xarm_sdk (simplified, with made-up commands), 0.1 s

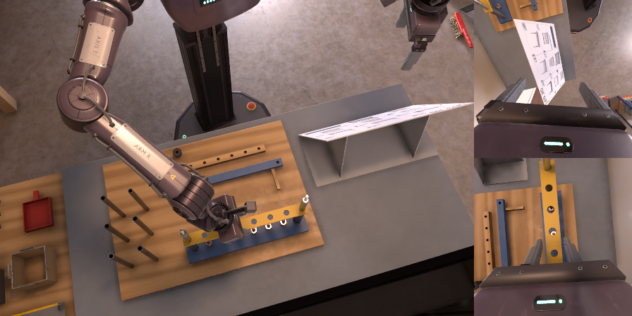R 600 -187 173, 9 42 -91, 98 -21 0, 43. L 465 299 474, 0 0 -100, -86 50 0, 110. Base. Camera 831 -284 1216, -36 15 -92, 45 89 -3
right.set_servo_cartesian([600.3, -186.8, 172.7, -179.8, -25.1, 78.0])
right.set_gripper_position(329)
left.set_servo_cartesian([464.8, 298.8, 474.5, 179.9, -0.2, -120.2])
left.set_gripper_position(850)
base.move(0.0, 0.0, 0.0)

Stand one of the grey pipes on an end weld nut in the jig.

right.set_servo_cartesian([583.7, -205.6, 204.2, -179.7, -24.8, 72.1])
right.set_gripper_position(229)
left.set_servo_cartesian([464.7, 299.3, 474.4, 179.9, -0.2, -120.3])
base.move(-0.1, 0.0, 0.0)
